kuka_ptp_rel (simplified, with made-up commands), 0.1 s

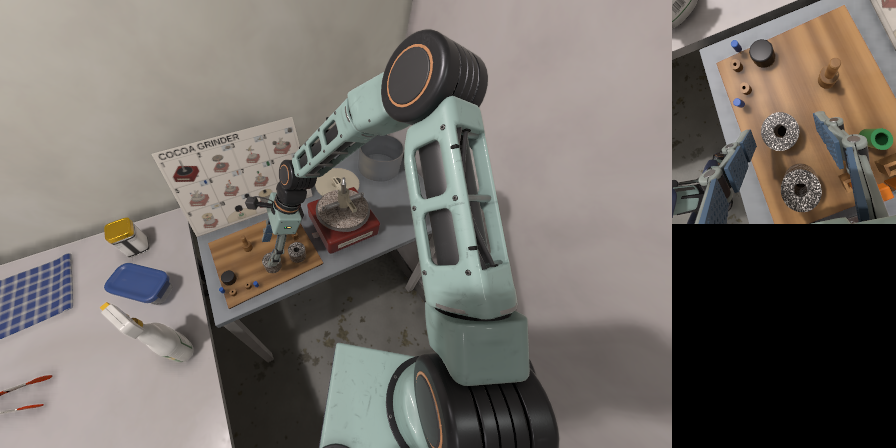R joints -14 53 33 103 -4 27 -82, 357 406 95, -20 35 -91, 87 50 0, 75. Torso joints 335. Base. Camera -7 147 770, 58 10 -81, 17 -99 0

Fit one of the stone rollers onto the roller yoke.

PTP_REL {A1 -0.03, A2 0.14, A3 0.00, A4 -0.21, A5 -0.05, A6 0.18, A7 -0.08}
